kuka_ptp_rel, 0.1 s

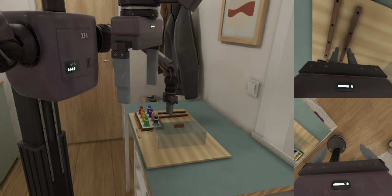R joints -31 146 51 99 -84 45 141, 466 -212 451, 0 0 -100, 0 -100 0, 110. L joints 65 94 -103 85 -53 5 -51, 289 597 44, 0 0 -100, 73 -68 0, 27. Torso joints 834. Base. Camera 623 -545 559, -37 87 -34, 92 40 1

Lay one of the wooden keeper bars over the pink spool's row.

R: PTP_REL {A1 0.04, A2 -0.05, A3 0.01, A4 0.06, A5 -0.01, A6 -0.01, A7 0.02}
L: PTP_REL {A1 0.27, A2 -0.45, A3 0.74, A4 -0.67, A5 -0.77, A6 -0.14, A7 -3.02}
